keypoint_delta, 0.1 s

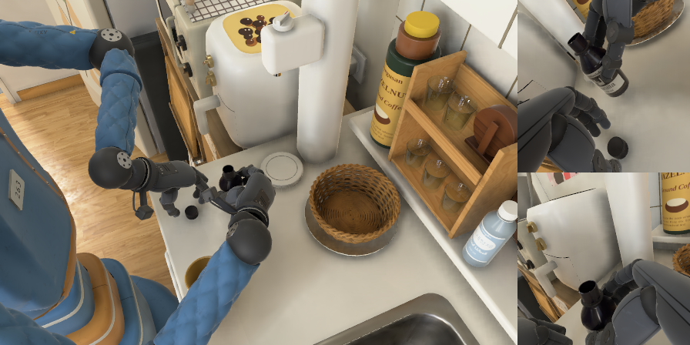R -87 711 516, -56 63 54, 70 0 72, 40, tips 17 17 123, 26 74 125, 6 74 124, -14 43 56. L -188 762 510, 0 100 0, -78 0 -63, 42, tips 16 -17 123, 26 -76 124, 6 -76 124, -13 -40 66. Camera 1673, -4 79 61, 100 5 0

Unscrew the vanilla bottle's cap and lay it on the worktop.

R500458500511499510490499489t503532491i499485497m500484495r500500500 L498470492492501501505501499t500500500i500500500m500500500r500500500
